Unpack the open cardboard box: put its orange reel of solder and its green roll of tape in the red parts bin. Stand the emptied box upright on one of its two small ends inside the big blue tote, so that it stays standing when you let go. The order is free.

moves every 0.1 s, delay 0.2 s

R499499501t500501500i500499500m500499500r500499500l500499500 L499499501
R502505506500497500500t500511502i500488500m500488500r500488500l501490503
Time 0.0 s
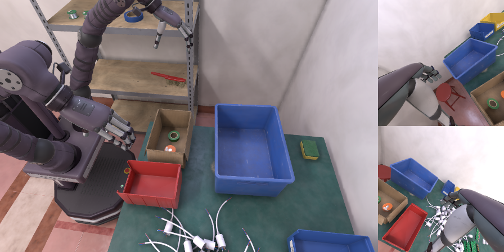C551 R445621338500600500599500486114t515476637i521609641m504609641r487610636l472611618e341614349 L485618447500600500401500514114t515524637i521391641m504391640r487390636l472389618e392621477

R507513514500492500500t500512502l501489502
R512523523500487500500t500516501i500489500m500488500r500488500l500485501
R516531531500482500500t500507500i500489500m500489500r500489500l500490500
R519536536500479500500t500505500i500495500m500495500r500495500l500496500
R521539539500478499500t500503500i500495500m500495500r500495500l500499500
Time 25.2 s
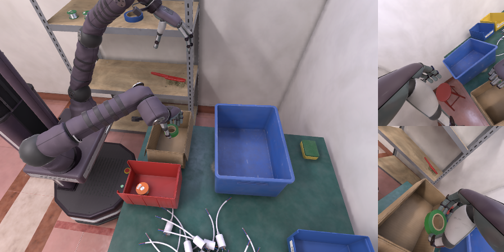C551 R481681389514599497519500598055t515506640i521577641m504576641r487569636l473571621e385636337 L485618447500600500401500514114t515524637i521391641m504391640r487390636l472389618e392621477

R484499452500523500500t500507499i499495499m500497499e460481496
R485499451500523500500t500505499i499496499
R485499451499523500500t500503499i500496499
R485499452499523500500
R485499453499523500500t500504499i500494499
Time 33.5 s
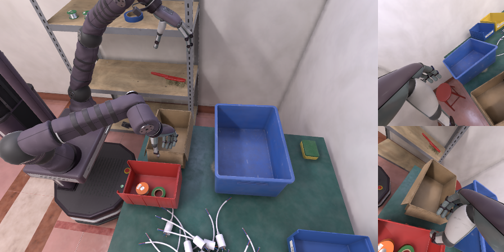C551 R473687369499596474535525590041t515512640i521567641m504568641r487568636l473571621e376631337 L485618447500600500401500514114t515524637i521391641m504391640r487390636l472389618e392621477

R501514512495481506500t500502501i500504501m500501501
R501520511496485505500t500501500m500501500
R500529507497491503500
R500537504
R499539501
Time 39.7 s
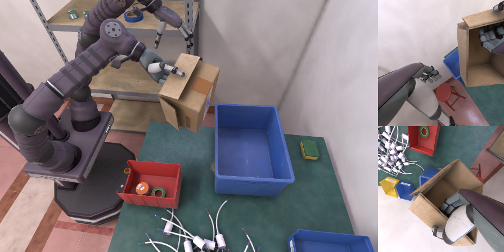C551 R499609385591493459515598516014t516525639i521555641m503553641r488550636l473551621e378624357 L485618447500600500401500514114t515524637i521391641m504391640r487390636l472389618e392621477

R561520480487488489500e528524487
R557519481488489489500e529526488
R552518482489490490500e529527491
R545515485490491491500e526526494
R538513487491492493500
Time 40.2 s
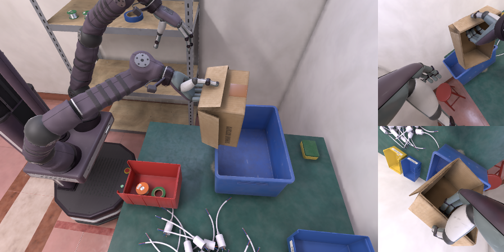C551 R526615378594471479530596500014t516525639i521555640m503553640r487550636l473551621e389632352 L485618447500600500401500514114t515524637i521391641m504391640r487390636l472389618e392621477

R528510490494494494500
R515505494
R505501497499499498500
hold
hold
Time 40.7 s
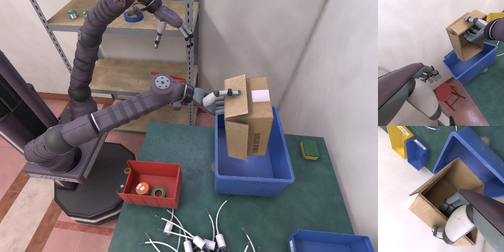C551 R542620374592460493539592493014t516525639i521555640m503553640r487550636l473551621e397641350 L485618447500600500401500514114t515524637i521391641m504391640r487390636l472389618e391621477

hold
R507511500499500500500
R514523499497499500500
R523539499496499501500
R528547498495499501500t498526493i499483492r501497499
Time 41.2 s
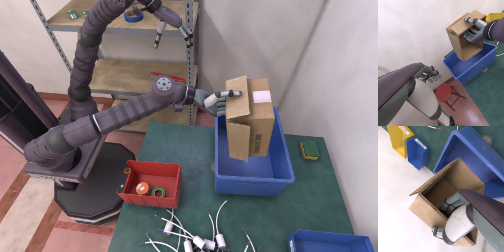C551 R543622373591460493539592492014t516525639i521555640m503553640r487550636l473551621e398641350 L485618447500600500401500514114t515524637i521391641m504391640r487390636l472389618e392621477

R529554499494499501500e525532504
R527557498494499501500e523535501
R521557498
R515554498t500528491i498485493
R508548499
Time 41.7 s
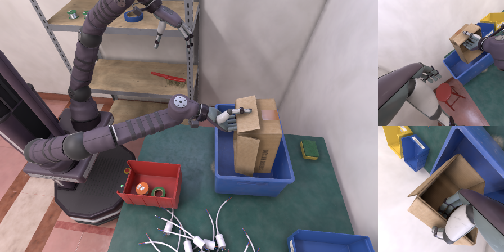C551 R555644373592462498538592486014t514524640i521553640m503553640r488550636l473551621e407652352 L485618447500600500401500514114t515524637i521391641m504391640r487390636l472389618e392621477

R504543500
R501535500
R500530500
R499521500e504514494
R499516500e504512495
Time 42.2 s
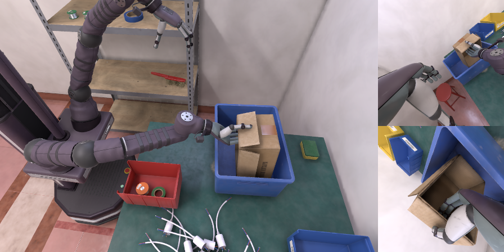C551 R559664373592462498538591485014t515524640i521553640m503553640r488550636l473551621e411661349 L485618447500600500401500514114t515524637i521391641m504391640r487390636l472389618e391621477

R499509500
R499504501499499500500
hold
hold
hold
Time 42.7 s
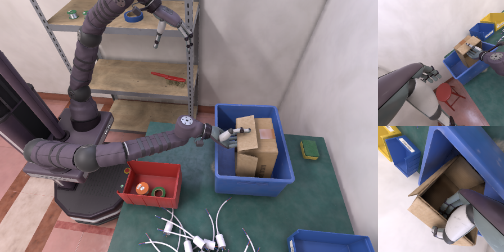C551 R558668372592461499538591485014t515524640i521553640m503552640r488550636l473551621e412665347 L485618447500600500401500514114t515524637i521391641m504391640r487390636l472389618e391621477

hold
R499499500500500500500
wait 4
R499499500
hold
hold
Rt500520494i499489495m501494497r500498499
Rt500506499i500497499m500498499r500499500
Rt500499500i500501500m500501500r500501500l500501500
Rt500497500i500503500m500504500r500504500l500504500
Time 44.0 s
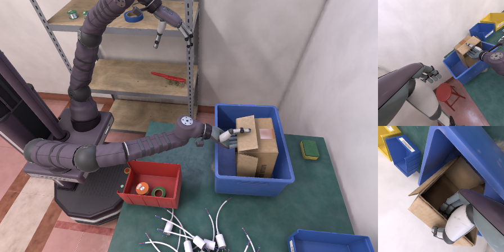C551 R559668372592461499538591485014t515524640i521553640m503552640r488549636l473551621e412665347 L485618447500600500401500514114t515524637i521391641m504391640r487390636l472389618e391621477

Rt500496500i500505500m500507500r500507500l500507500
Rt500484499i500514500m500518500r500520500l500524500
Rt500482499i500520500m500521500r500525500l500522501
Rt500488499i500518500m500515500
Rt500497500i500510500m500508500r500510500l500509499
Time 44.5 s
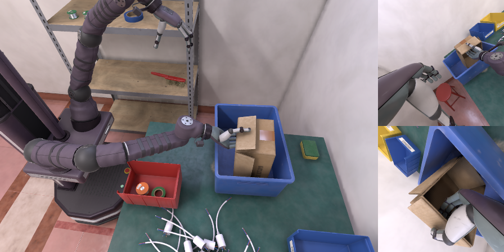C551 R559668372592461499538591485030t515516640i521561640m503562640r487559636l472562621e412665347 L485618447500600500401500514114t515524637i521391641m504391640r487390636l472389618e391621477

Rr500503500
R498499500500500501500
R495499501500500504500
R491500501500500509500m501500500
R487498501500501514500
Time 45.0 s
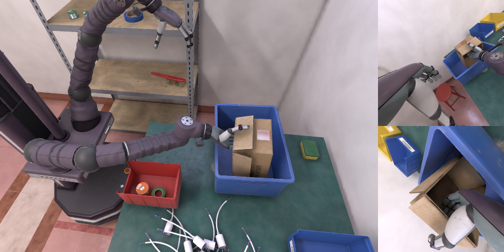C551 R559668372592462499538591485059t515505640i521578640m503578640r487579636l472582621e412665347 L485618447500600500401500514114t515524637i521391641m504391640r487390636l472389618e391621477

R484497501500501518500
R481495501501500521500
R479495501501500523500
R476496501501500525500
R471499502501500525500
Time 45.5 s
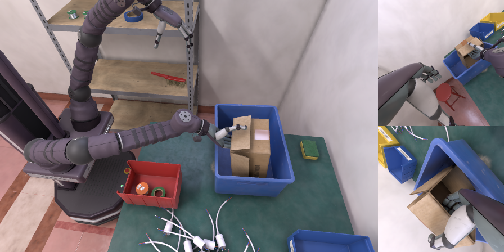C551 R554669372598480498519597484059t515505640i521579640m504578640r487579636l472582620e408654350 L485618447500600500401500514114t515524637i521391641m504391640r487390636l472389618e391621477

R461503502501500526500e492488501
R452500502501500524500e488484496
R451485501500500520500e484481496
R456467501500500514500e483480500
R464456500500500509500
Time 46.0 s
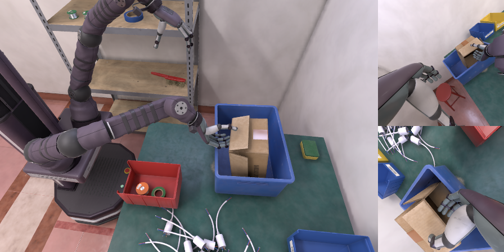C551 R541671373599516499484598485059t515505640i521579640m504578640r487579636l472582620e403647351 L485618447500600500401500514114t515524637i521391641m504391640r487390636l472389618e391620477

R471453500500501506500
R477457499500501505500
R482463500
R489477500
R494488500
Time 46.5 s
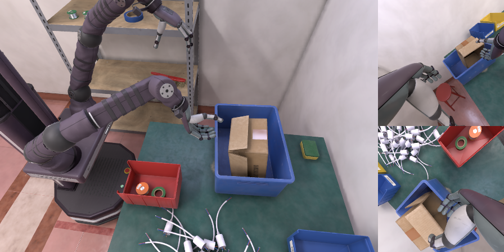C551 R525656373595531499470594485059t515505640i521579640m504578640r487579636l472582620e396639353 L485618447500600500401500514114t515524637i521391641m504391640r487390636l472389618e392621477

hold
hold
hold
hold
hold
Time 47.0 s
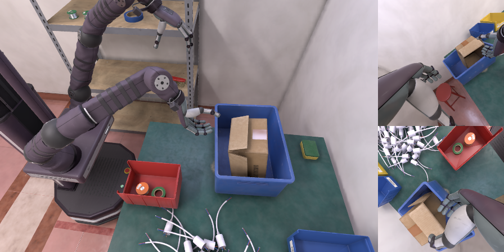C551 R523650373595532499468594485059t515505640i521579640m504578640r487579636l472582620e395637354 L485618447500600500401500514114t515524637i521391641m504391640r487390636l472389618e392621477

hold
hold
hold
hold
hold
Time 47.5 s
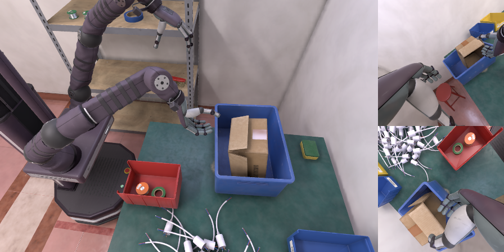C551 R523650373595532499468594485059t515505640i521579640m504578640r487579636l472582620e395637354 L485618447500600500401500514114t515524637i521391641m504391640r487390636l472389618e392621477

done
